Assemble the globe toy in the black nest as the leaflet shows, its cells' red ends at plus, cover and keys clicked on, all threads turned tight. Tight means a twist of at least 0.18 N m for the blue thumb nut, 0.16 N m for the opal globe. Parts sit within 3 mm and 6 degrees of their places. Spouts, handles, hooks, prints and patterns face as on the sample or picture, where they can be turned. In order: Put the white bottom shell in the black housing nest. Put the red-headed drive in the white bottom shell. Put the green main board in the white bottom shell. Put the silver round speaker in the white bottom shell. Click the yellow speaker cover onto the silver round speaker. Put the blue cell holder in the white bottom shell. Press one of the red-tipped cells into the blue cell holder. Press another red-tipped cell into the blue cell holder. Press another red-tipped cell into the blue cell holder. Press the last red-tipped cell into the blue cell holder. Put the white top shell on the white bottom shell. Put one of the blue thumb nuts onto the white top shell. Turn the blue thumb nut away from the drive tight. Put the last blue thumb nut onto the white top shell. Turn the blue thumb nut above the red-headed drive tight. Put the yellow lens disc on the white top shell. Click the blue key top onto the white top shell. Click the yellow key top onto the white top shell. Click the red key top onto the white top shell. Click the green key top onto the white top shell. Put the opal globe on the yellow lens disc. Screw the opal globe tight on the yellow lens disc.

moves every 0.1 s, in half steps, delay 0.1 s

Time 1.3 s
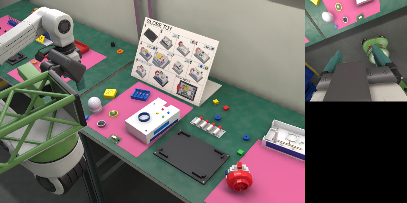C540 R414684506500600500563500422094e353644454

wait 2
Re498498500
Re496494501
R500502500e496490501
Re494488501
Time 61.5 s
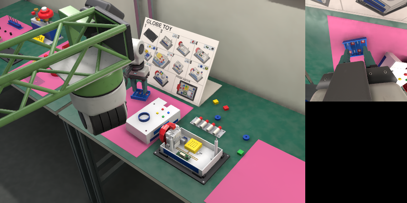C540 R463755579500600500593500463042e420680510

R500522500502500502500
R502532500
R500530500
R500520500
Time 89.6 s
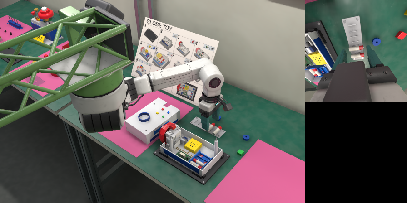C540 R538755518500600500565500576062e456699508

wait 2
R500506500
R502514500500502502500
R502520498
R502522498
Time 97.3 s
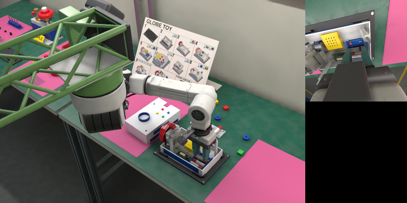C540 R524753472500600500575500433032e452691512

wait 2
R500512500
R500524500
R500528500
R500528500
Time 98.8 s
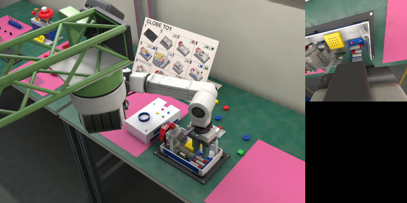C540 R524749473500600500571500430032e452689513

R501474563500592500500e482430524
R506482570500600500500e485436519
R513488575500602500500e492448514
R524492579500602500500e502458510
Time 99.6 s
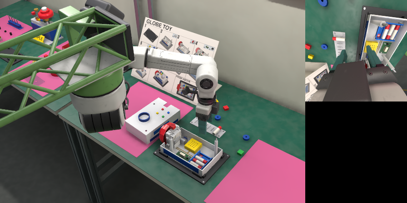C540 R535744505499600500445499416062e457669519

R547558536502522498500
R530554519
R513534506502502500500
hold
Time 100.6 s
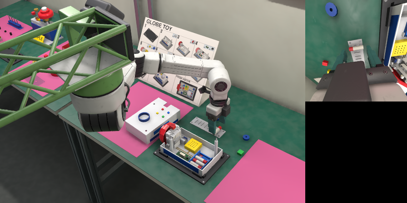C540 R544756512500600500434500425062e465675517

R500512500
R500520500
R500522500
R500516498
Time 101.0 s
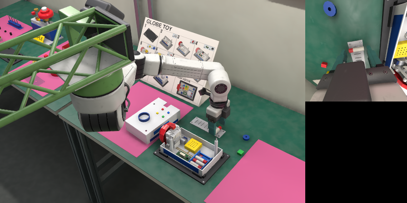C540 R544759512500600500434500425062e465677517

hold
hold
R500498500500502500483
hold
hold
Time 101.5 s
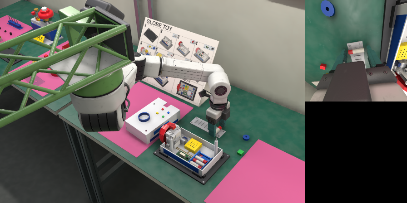C540 R544760512500600500433500425062e465677516

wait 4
R500500500500500500495
hold
hold
hold
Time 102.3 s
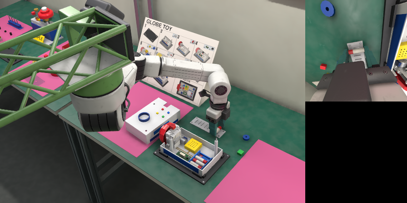C540 R544760512500600500433500425049e465677516

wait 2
R500480500
R498458500500498500500
R489442498500492500500e484464511
R479434496500486500500e476458512
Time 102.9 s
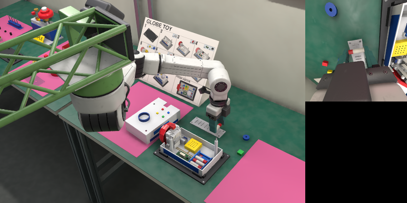C540 R544755512500600500434500425049e465676517

R462416490498474500500e453456512
R447402485498462500500e439454511
R440412480500452500500
R438430472500444500500e439482501
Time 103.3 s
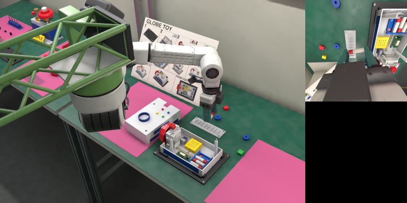C540 R535737510501600500452500412049e456666520

R438452458498430502500e443496498
R441470441498416502500e451502496
R457488426498408502500e473510497
R479498416500406500500
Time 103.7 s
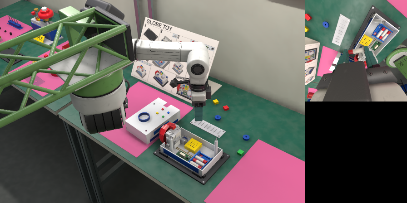C540 R522728498500600500512500401049e442664519

R504512406500408500500
R523520402498412500500
R530532418498430500500
R528544440500450500500
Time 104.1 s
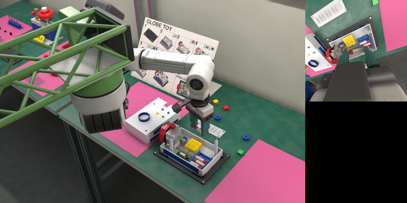C540 R524731481500600500562500422049e449671519

R518568466500472500500e528546487
R508588486e505548485
R500586498e489554482
R500570500e489550482
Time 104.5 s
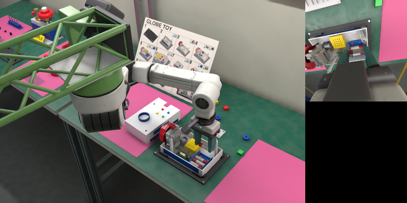C540 R527746475500600500575500434049e456681516

R500540500
hold
hold
hold
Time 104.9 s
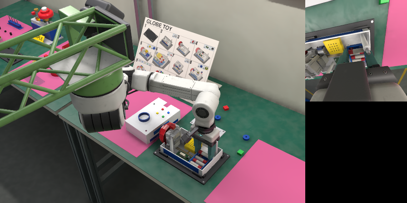C540 R527753475500600500575500433049e454688513

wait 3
R498502500
R498506500
R498510500500502500500
R500512500
R500510500
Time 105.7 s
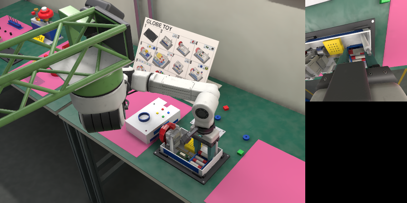C540 R527755475500600500574500433049e454688513

hold
hold
R500502500500500500510
R500502500500500500506
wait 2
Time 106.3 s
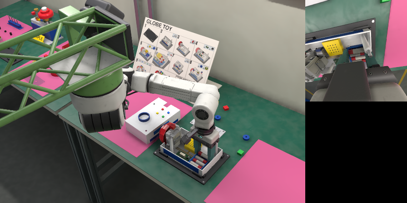C540 R527755475500600500574500433054e454689513

hold
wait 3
R500490500
R500482498500500500477
R500484498
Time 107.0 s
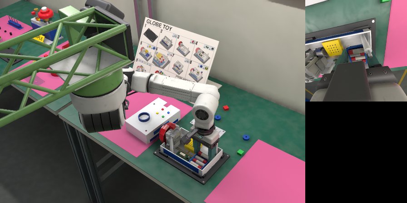C540 R527754475500600500574500433055e454688513

hold
hold
hold
hold
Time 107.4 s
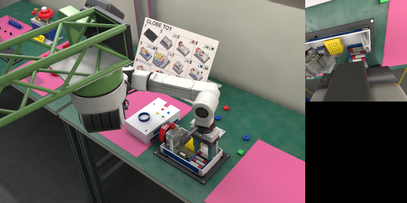C540 R527753475500600500574500433048e454688513

hold
hold
hold
hold
R500510500
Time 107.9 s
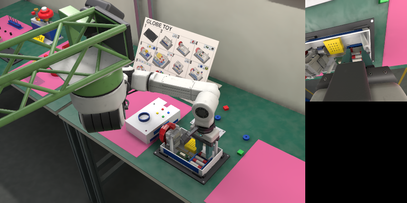C540 R527753475500600500574500433032e454688513

R500522500
R500528500
R500530500
R500522500
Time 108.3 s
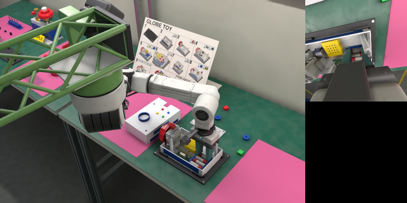C540 R527756475501600500574499433032e454690513

hold
R498520500
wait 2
R498502500
R500482500
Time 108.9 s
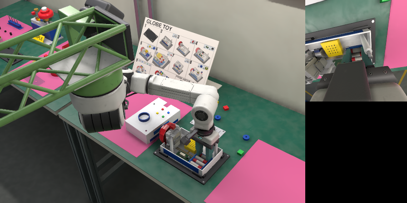C540 R527756475501600500574499433033e453690513

R500444500e510470512
R498412500e509452519
R496410503e505448519
R491424508500508500530e497456515
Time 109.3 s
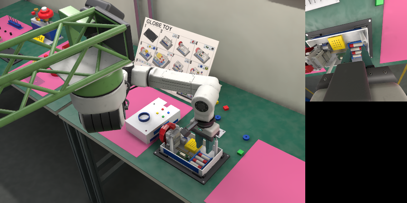C540 R527742475500600500574500433032e455682516

R470440526500530500500
R445452546500554500500
R424468566500574500500
R414482574500584502500e381444494
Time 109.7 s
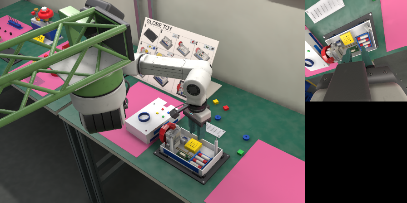C540 R517731484501600500547500412039e441672518

R410494577500588502500e381446484
R412498574500586500500e385482467
R414500574500586500500e389502459
R414500574500586500500
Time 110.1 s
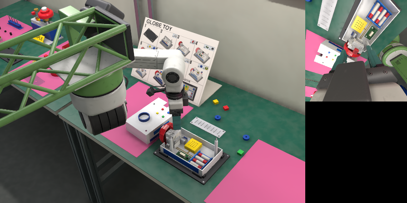C540 R501731498501600500495500400062e423666514

R412504576500588502500
R412512576500588502500
R414522574500586500500
R419534569500582500500
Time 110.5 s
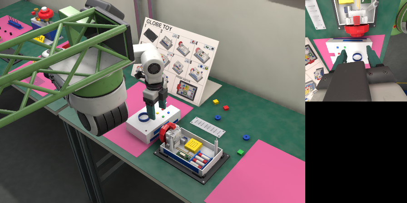C540 R483732514500600499437499422062e403663505

R431544559502570500500e462498470
R456548538502546500500
R477540518500524500500
R493522505
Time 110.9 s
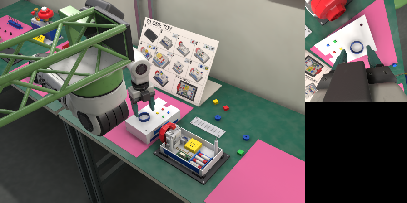C540 R470741524500600500411500455062e395663499

R498506502
hold
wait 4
R500508500
R500518500502500500500
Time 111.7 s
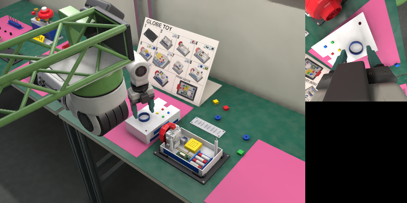C540 R470743525500600500410500456062e394664498

R500526500
R500528498
R500520498
hold
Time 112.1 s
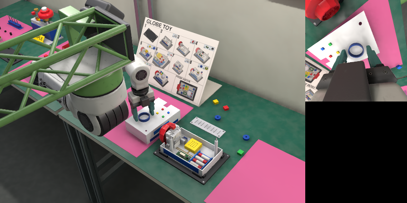C540 R470749525500600500410500456062e395668498

hold
R500498500500500500473
hold
hold
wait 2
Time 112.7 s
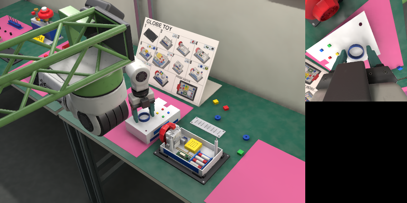C540 R470749525500600500410500456060e395668498

hold
hold
hold
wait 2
R500480500
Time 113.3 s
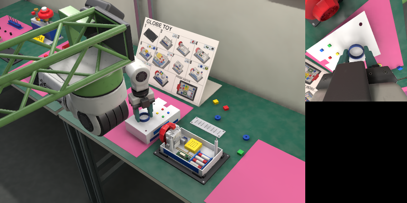C540 R470749525500600500410500456048e395668498

R500456500
R500422500
R500400500e492440501
R502396498e494436501
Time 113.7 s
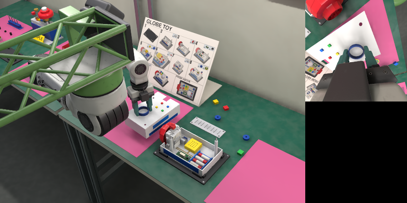C540 R470735525500600500410500456048e393659498

R502410489500496500500
R505430460500480500500
R510448429500462500500
R518462407500448500500e500474498
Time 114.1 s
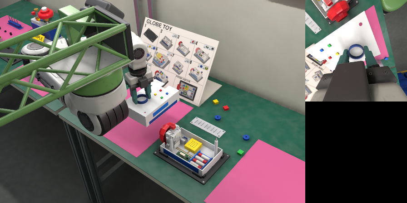C540 R471719517500600501417500444048e391651497

R527472402498440500500e510478508
R534482407498442500500e524502520
R538492416498444500500
R549496422500440498500e551578536
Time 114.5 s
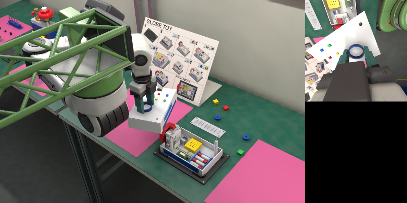C540 R476715500499600500442500418048e394649499

R561500422500436498500e571594546
R500496500500498500500
hold
R500498500
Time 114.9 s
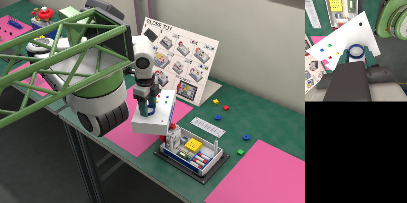C540 R478715496499600500450500413048e396650501

hold
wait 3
R500500502e498496500
R500498500e500498498
hold
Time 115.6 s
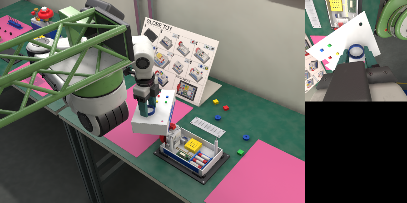C540 R478715497499600500450500413048e396650501

hold
hold
hold
R500498502
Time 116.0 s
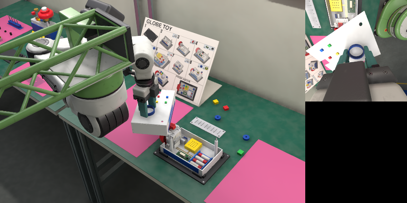C540 R478715496499600500450500413048e396650501

R490500504
R483500507
R477502508500500498500
R479502508
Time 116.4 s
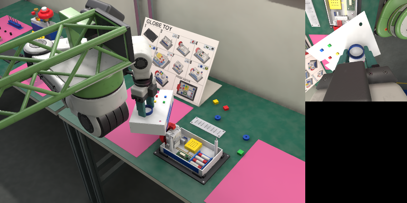C540 R475715497499600500450500413048e394650499

hold
hold
hold
R500500500
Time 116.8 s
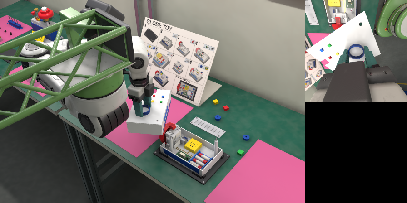C540 R473716498500600500450500413048e391651497

Re498498500
hold
Re500488502
Re500490500
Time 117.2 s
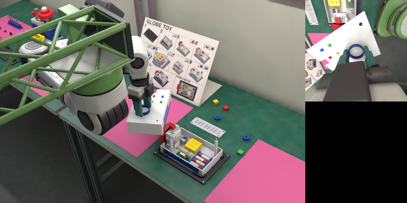C540 R473716498500600500450500413048e391650497

Re500486500
Re500484500
Re502484500
Re502484498
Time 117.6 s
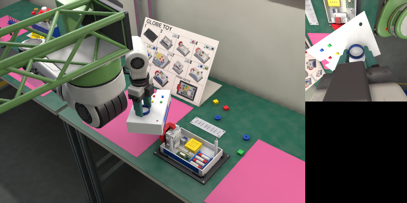C540 R473716498500600500450500413048e392647497

Re502482498
Re502484498
Re500488498
Re500488498
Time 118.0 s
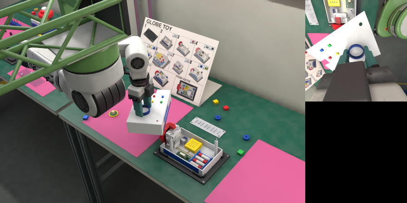C540 R473716498500600500450500413048e392644497

hold
R500496500e500490500
hold
hold
